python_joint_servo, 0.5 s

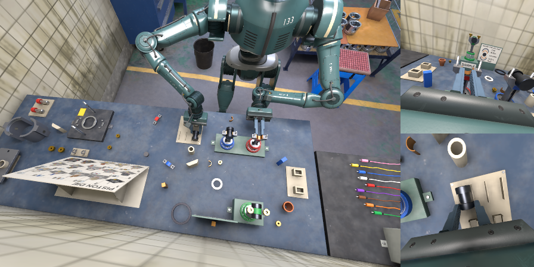R joints 85 61 -111 114 62 -60 63, 441 -272 852, 26 -1 -96, -1 -100 0, 33. L joints 55 19 -104 111 -39 -100 99, 466 23 956, 100 1 0, 1 -100 -1, 14. Torso joints 417. Base. Camera 827 -167 1697, -40 -9 -91, -13 99 -4
right.servo_j([1.480, 1.059, -1.939, 1.989, 1.077, -1.054, 1.102])
right.gripper.move(0.033)
left.servo_j([0.966, 0.338, -1.821, 1.945, -0.675, -1.748, 1.726])
left.gripper.move(0.014)
torso.move(0.417)
base.move(0.000, 0.000, 0.000)

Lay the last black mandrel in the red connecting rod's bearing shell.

right.servo_j([1.560, 1.086, -1.910, 2.036, 1.157, -1.127, 1.072])
right.gripper.move(0.022)
left.servo_j([0.951, 0.348, -1.828, 2.016, -0.694, -1.803, 1.689])
torso.move(0.419)
